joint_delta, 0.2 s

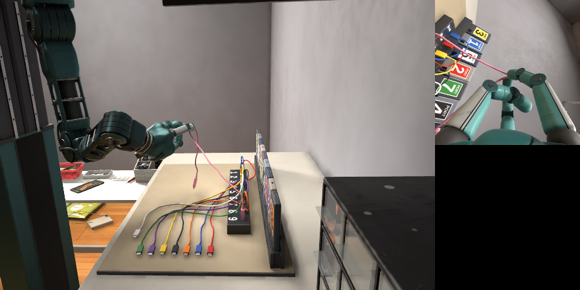R joints 34 7 110 60 -112 -72, 448 35 216, 41 91 7, -3 -7 100, 15, tips 0 28 102, 7 4 151, -9 5 152. Torso joints 731. Base. Camera 759 -858 436, -23 93 -27, 97 24 -3

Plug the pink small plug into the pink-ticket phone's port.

R500498502498501499486t500500499i495497497m500499500 B500500500
